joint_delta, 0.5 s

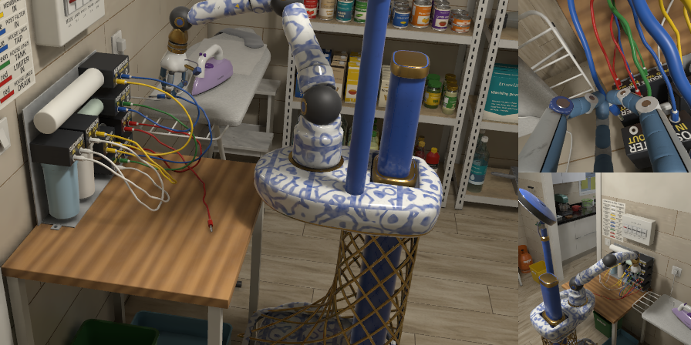R joints 63 45 62 90 138 -61 150, 558 -199 240, 17 0 -99, 79 60 13, 1, tips 0 -8 145, 9 6 146, -6 0 144. Torso joints 582. Base. Camera -54 1747 1075, 14 -87 -48, -98 -18 4

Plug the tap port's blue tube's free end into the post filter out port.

R404548455415477491532511t500517490i476485482m520492486 B500500500
